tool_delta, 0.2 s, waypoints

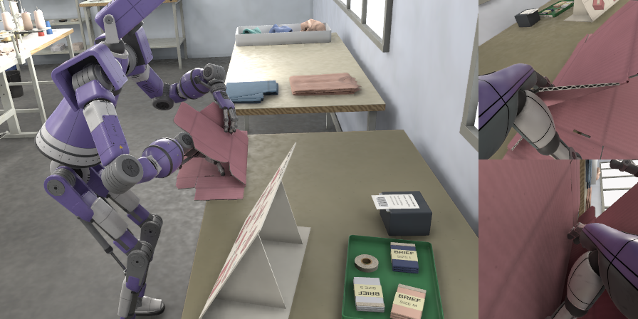R -78 777 1601, 77 63 -7, 13 -4 99, 96, tips 13 -37 105, 21 130 107, 4 131 108, -13 131 104. L -116 692 1781, -24 94 -23, -66 1 75, 95, tips 16 8 123, 21 -97 126, 4 -106 126, -13 -107 122. Base. Camera 1579, -2 43 90, 100 5 0

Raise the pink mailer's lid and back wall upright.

R511498507502501498500t509500500i516496501m500500500 L498499501498502499501t499507499i500501500m500505500r500505500 B500500500
